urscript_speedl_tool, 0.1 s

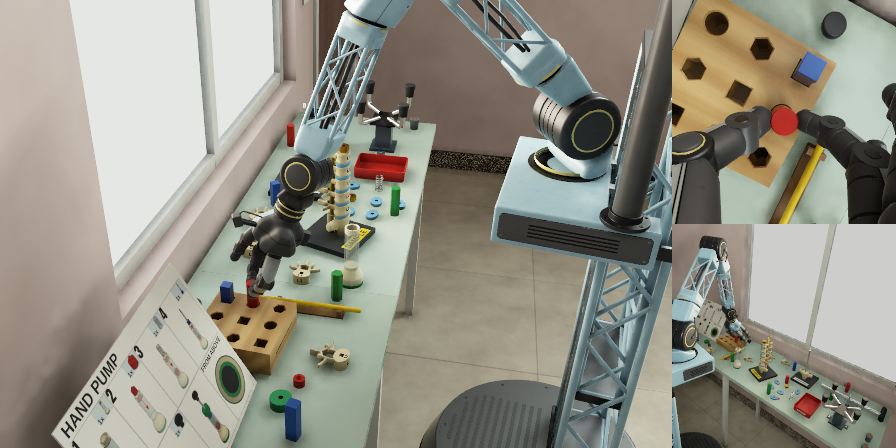R -158 904 1282, -40 91 -4, -19 -4 98, 18, tips 0 -22 175, 30 95 177, 0 20 177, -30 95 176. Camera 1815, 1 51 86, 100 -2 0

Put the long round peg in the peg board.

speedl(in_tool([-0.020, 0.000, 0.036, 0.00, 0.00, 0.00]), a=5)
rq_move(250)
set_thumb([0.000, 0.000, 0.000])
set_index([0.000, 0.000, 0.000])
set_middle([0.000, 0.000, 0.000])
set_ring([0.000, 0.000, 0.000])
